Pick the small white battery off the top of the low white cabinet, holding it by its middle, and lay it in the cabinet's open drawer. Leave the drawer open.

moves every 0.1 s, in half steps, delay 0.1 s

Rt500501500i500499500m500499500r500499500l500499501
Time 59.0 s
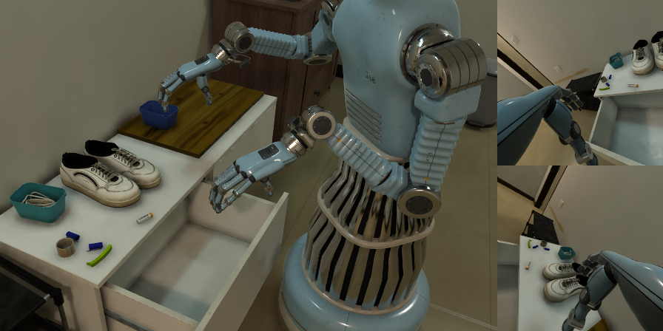C534 R461648547500600500407500464108t516523626i525655627m507655627r489656622l472656603e559618599 L503659454500600500593500536108t516477626i525345627m506345627r489344622l472344603e604649454

R495504485500506500500t500508502i500488500m500488500r500488500l501493503 L503500494
R484510463500514500500t500510502l500491503 L504500487e502502478
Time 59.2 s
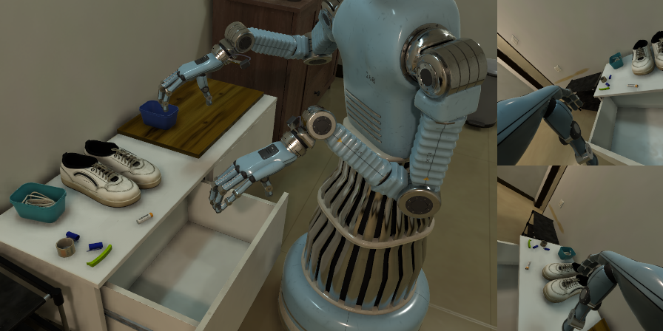C534 R460648547500600500406500465108t516524626i525654627m507654627r489655622l472655604e559618599 L504659454500600500593500536108t516477626i525345627m506345627r489344622l472344603e604649454

R474516440500522500500t500511500i500488500m500488500r500488500l500488501 L508500477e502502456
R467520425500530500500t500511499i500488500m500488500r500488500l500489499 L511500472e505502442
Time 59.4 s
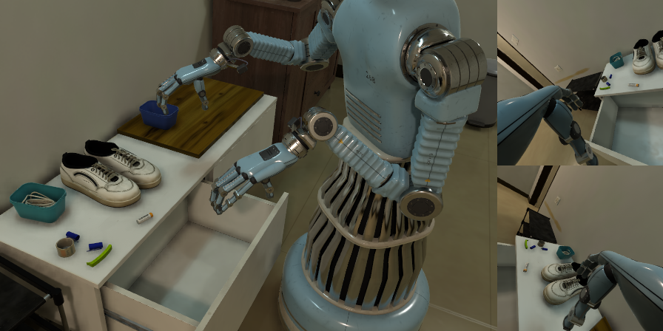C534 R458650542500600500404500471097t516531628i525644627m507644627r489645622l473647607e556622596 L504659453500600500593500536108t516477626i525345627m506345627r489344622l472344603e605649452

R466520419500534500500t500511499i500488500m500488500r500488500l500489499 L515498464e506498434
R466520421502536500500i500488500m500488500r500488500l500489500 L516500458e513496441
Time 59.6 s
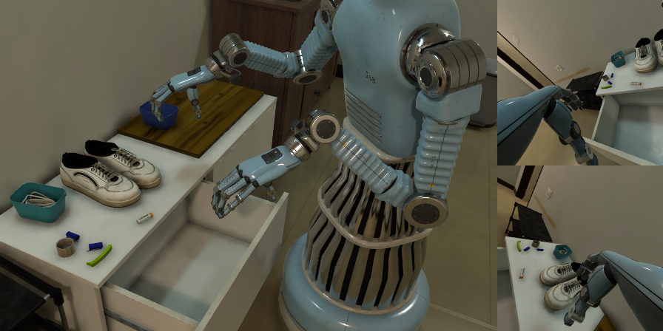C534 R454653534500600500401500483085t516535629i525637627m507637627r489637622l473639606e549630587 L506659449500600500593500536108t516477626i525345627m506345627r489344622l472344603e605649446

R467518423502536500500t500507499i500488500m500488500r500488500l500488500 L516500458e518494459
R469518425500536500500t500509500i500488500m500488500r500488500l500488500 L515500464e522494482
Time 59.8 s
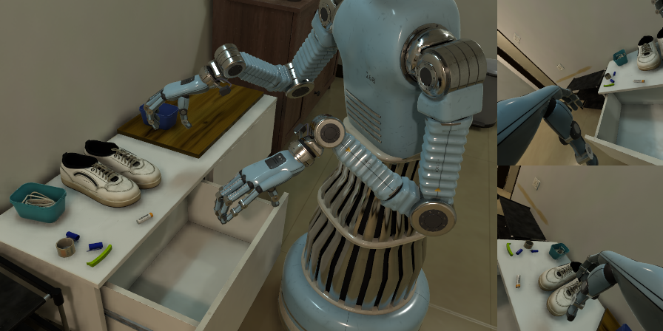C534 R451655525500600500400500497070t516543628i525629627m507630627r489630622l473632606e542637576 L507659444500600500593500536108t516477626i525345627m506345627r489344622l472344603e607649439

R469520423500536500500t500512500i500488500m500488500r500488500l500488500 L512498470e519496495
R468520421500536500500t500512500i500495500m500495500r500495500l500495500 L509500475e515496497
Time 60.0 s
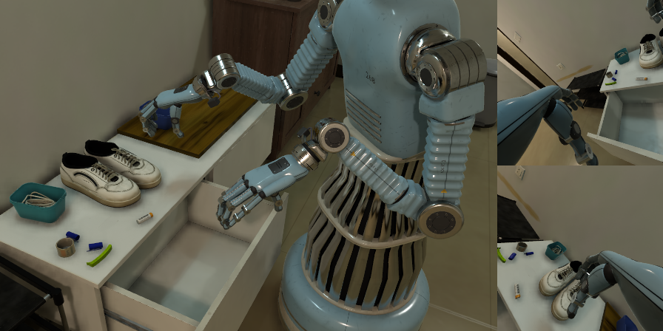C534 R447657517501600500401501512058t516548628i525621627m506622627r489622622l473624606e536641564 L509659441500600500593500536108t516477626i525345627m506345627r489344622l472344603e609648437

R464522416500536500500t500512499i500495500m500495500r500495500l500496500 L505500485
R461524412502534500500t500502500i500498500m500499500
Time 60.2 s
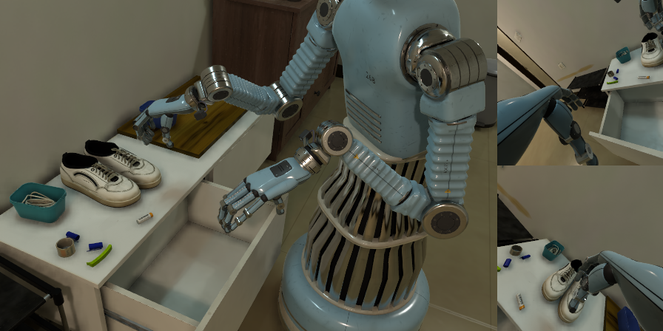C534 R444659508501600499403501526046t516555628i525617627m506618627r489618622l473620606e531643551 L510659438500600500593500536108t516477626i525345627m506345627r489344622l472344603e611648436

R466522419502524502500t500507500i499492499m500495499
R474518432500512502500t500502500i500499500m500499500e469484437
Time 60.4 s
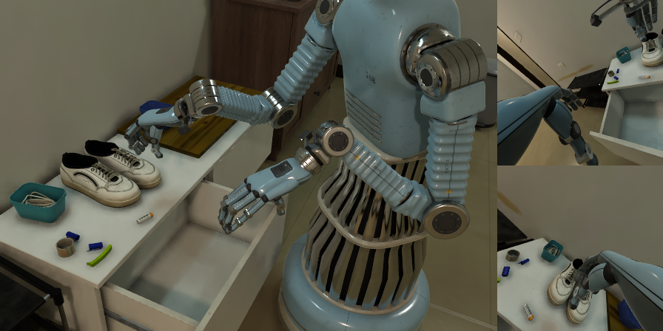C534 R439662498501600500407500537041t516559627i525615627m506616627r489616622l473618606e526643538 L510659438500600500593500536108t516477626i525345627m506345627r489344622l472344603e611647436

R484512456t500510499i500495499m500497499e475486471
R493506482t500502499i501503500m500501500
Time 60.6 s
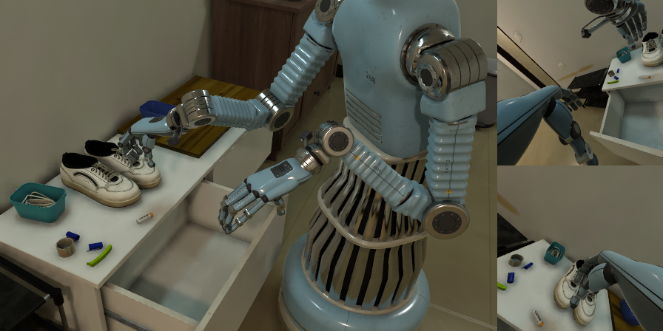C534 R437663491500600500409500540035t516562627i524612627m506614627r489615622l473618606e522641530 L510659438500600500593500536108t516477626i525345627m506345627r489344622l472344603e611647436

R498502498500498500500t500503500i500499500m500499500
Rt500498500i500503501m500501501
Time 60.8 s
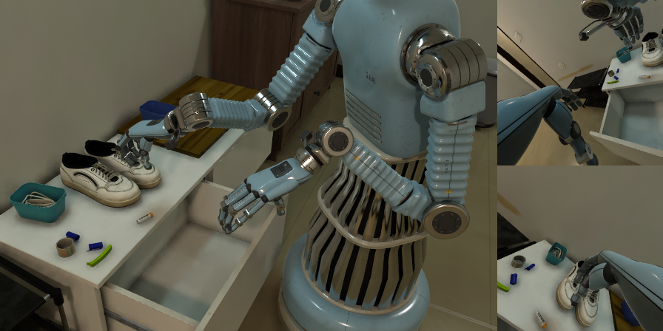C534 R436664490500600500408500540032t516565627i525612627m506614627r489615622l473618606e520640529 L510659438500600500593500536108t516477626i525345627m506345627r489344622l472344603e611647436

hold
R502506502e507508497 L500506498e503504507
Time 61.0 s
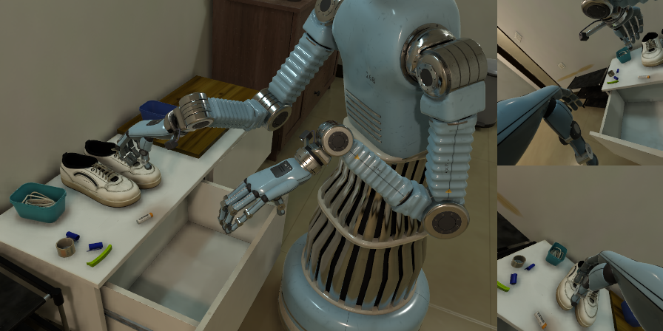C534 R436664490500600500408500540033t516565627i525613627m506614627r489615622l473618606e520640529 L510659438500600500593500536108t516477626i525345627m506345627r489344622l472344603e611647436

R502520502e515524484 L502518500e504516521
R500534500500500498500e518544477 L502532500500500498500e505530529
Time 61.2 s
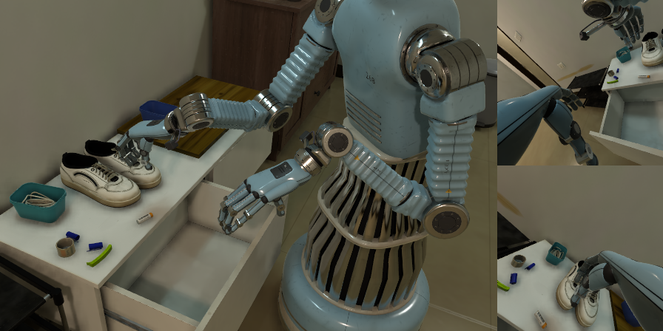C534 R436665491500600500408500540034t516564627i525614628m506614627r489615622l473618606e521641529 L510660438500600500593500536108t516477626i525345627m506345627r489344622l472344603e611648436

R500546500e519554473 L500544500e506538534
R500554500e521558475 L500554502e513534606
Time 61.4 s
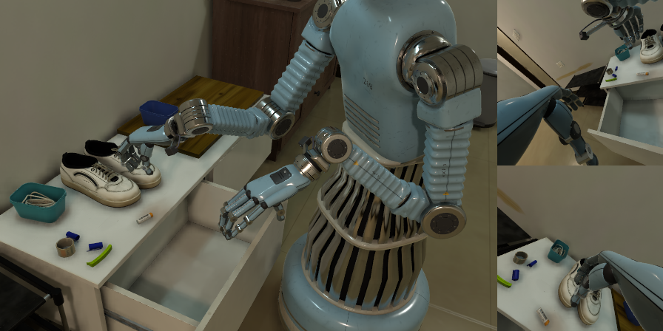C534 R436669491501600500408501540034t516564627i525614628m506614627r489615622l473618606e523645527 L510665438501600500593499536108t516477626i525345627m506345627r489344622l472344603e612651440

R502552500e518556479 L502558500500500498500e510530622
R502546502e513552482 L504562501501498494500e502528567
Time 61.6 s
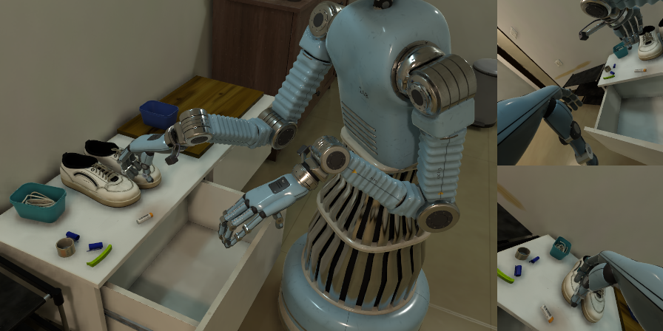C534 R437676491501600500408501540034t516564627i525614628m506614627r489615622l473618606e525651524 L510671438502600501593498536108t516477626i525345627m506345627r489344622l472344603e613655449

R500538498e509548483 L504558499501500494500e500532520
R500536500e507548483 L504554501503500494500e501534506
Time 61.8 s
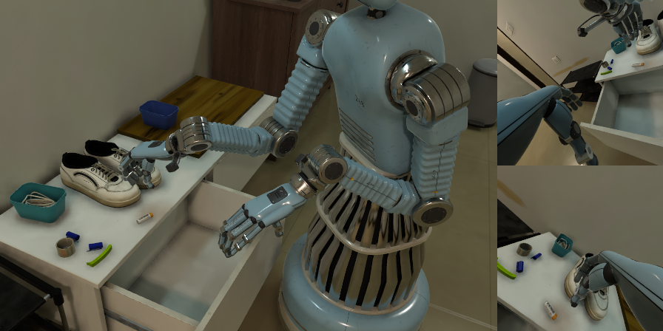C534 R437681491501600500408501540034t516564627i525614628m506614627r489615622l473618606e527657522 L510678438504600501593496536108t516477626i525345627m506345627r489344622l472344603e613658457

R500538500500500500500e509548481 L506558503503500494500e500534502
R500540500e509548481 L506560503503500494500e502534500
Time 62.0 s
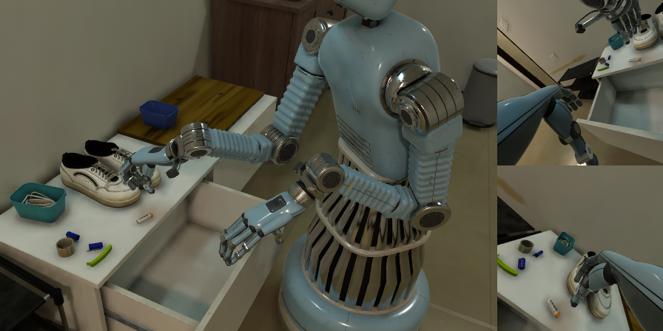C534 R437685491501600500408501540034t516564627i525614628m506614627r489615622l473618606e528663520 L511684438506600503593493536108t516477626i525345627m506345627r489344622l472344603e613662458

R500538500e509548481 L506558501501500494500e500534500
R500536500e510546477 L506558501501500492500e498536500
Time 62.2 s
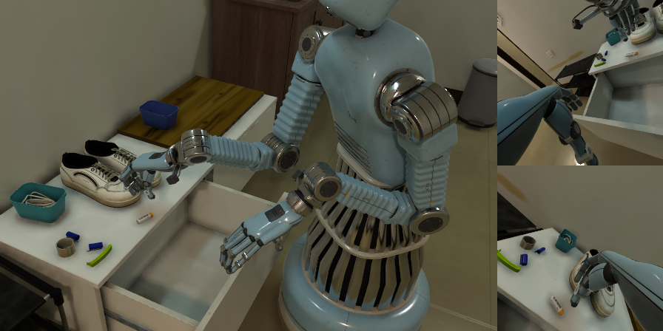C534 R437689491501600500408501540034t516564627i525614628m506614627r489615622l473618606e529668518 L512691439508600503593491536108t516477626i525345627m506345627r489344622l472344603e614666458

R500532500500500502500e513546474 L506554503503500492500e498536502
R500522500e510544469 L506540503e495536503
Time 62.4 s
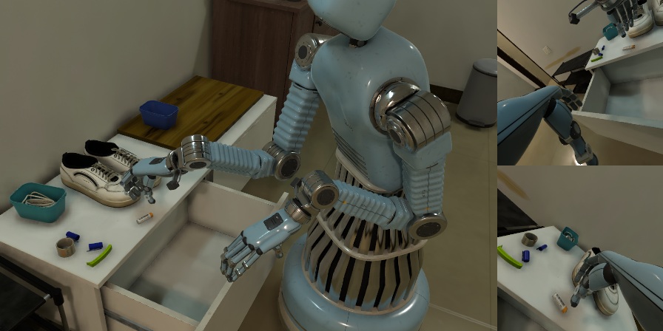C534 R436693491501600500408501540034t516564627i525614628m506614627r489615622l473618606e530673516 L513698439512599504593488535108t516477626i525345627m506345627r489344622l472344603e614669458

Re510524469 L502520500500500498500e498522502
R500498500 Le498506500
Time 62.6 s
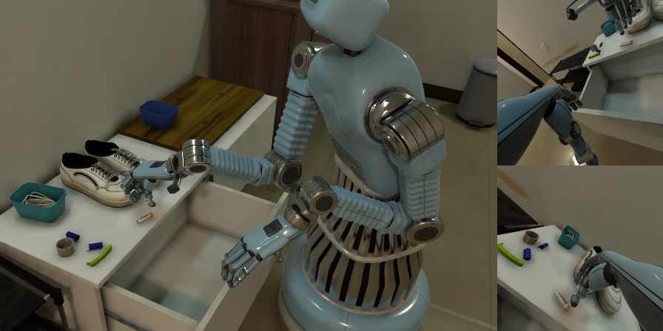C534 R436696491501600500408501540034t516564627i525614628m506614627r489615622l473618606e531678513 L513702439513599505592486535108t516477626i525345627m506345627r489344622l472344603e613673458

R500494498500500502500
hold
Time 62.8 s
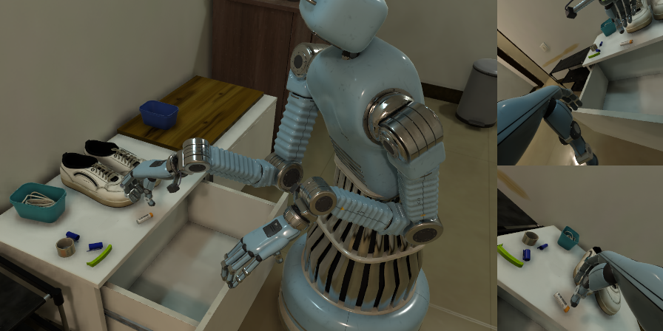C534 R436694491500600500408500540034t516564627i525614628m506614627r489615622l473618606e532679510 L513701439513599505593486535108t516477626i525345627m506345627r489344622l472344603e613674458

R500504500
Rt500502500i500499500m500498500r500498500l500498500
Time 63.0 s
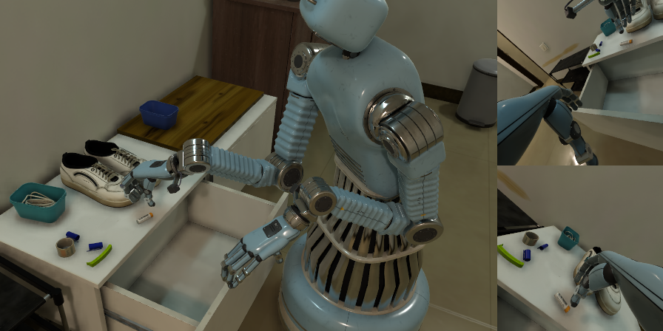C534 R436695491500600500408500540034t516564627i525614628m506614627r489615622l473618606e532679510 L513701439513599505592486535108t516477626i525345627m506345627r489344622l472344603e613674458

R500510500500506500500m500499500
R501524496500512500500t500501500m500499500r500499500l500499500e491502506
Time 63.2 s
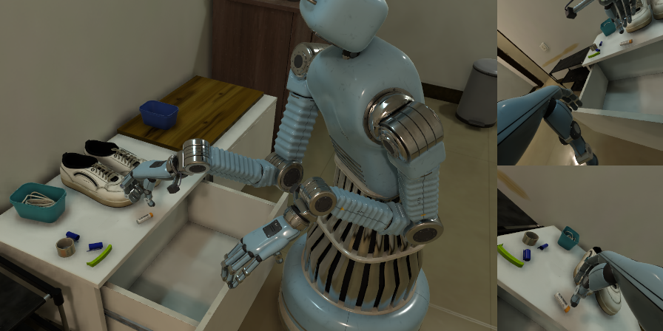C534 R436695491500600500408500540033t516564627i525614628m506614627r489614622l472617606e532679511 L513702439513599505592486535108t516477626i525345627m506345627r489344622l472344603e613674458

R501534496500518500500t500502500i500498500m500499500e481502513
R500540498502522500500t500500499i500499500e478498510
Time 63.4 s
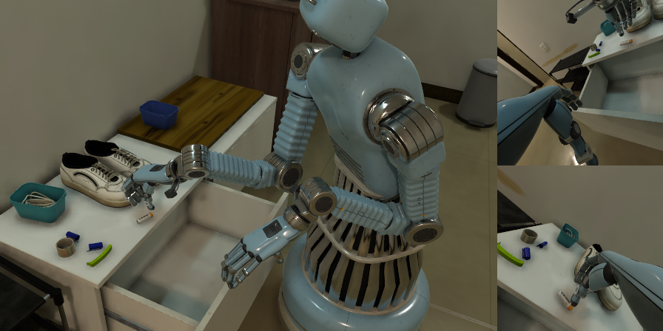C534 R436698490500600500411500545032t516565627i525613628m506613627r489614622l472617606e532679511 L513702439513599505592486535108t516477626i525345627m506345627r489344622l472344603e613674458

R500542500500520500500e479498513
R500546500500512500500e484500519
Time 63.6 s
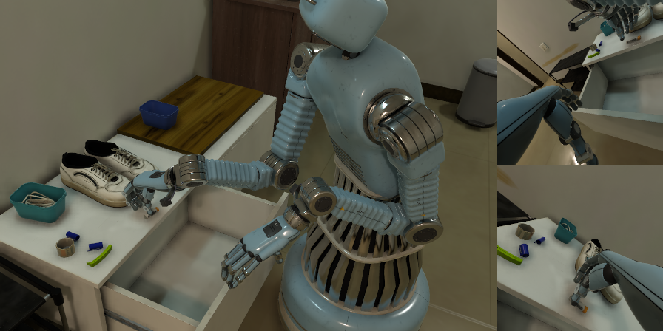C534 R436703490500600501415499553031t516565627i525612628m506613628r489614622l472617606e529679512 L513701439513599505592486535108t516477626i525345627m506345627r489344622l472344603e613674458

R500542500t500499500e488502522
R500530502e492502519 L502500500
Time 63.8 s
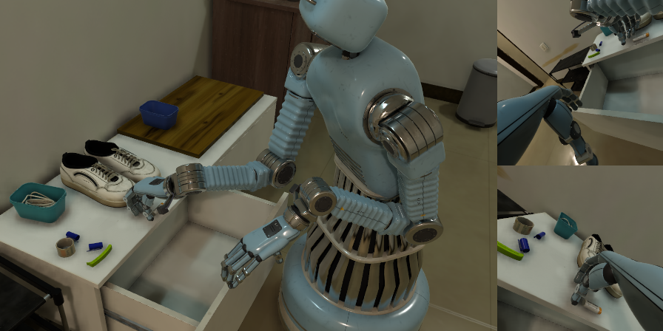C534 R436708490500600501417499556029t516567626i525612628m506613628r489614622l472617606e527679514 L513702439513599505592486535108t516477626i525345627m506345627r489344622l472344603e613674458

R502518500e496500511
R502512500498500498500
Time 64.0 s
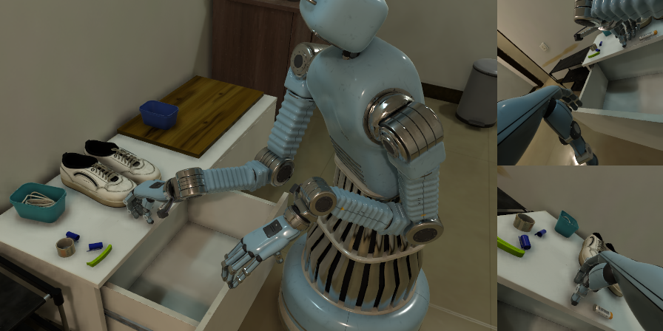C534 R436710490499600501417499556029t516566626i525611627m506612627r489614622l472617606e526679516 L513701439513599505593486535108t516477626i525345627m506345627r489344622l472344603e613674458

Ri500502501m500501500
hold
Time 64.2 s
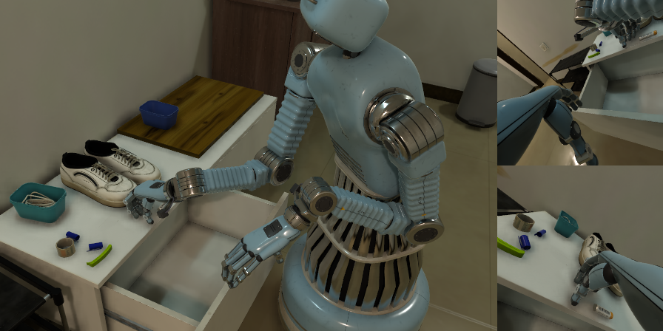C534 R436710490499600500417499556029t516566626i525611627m506612627r489614622l472617606e526679517 L513701439513599505593486535108t516477626i525345627m506345627r489344622l472344603e613674458

R504510501t500497500i500504501m500503500r500501500l500501500
R504494503i501505501r500502500l500502500e495502507
R505474505t500496501i501505502m500503501e482500519
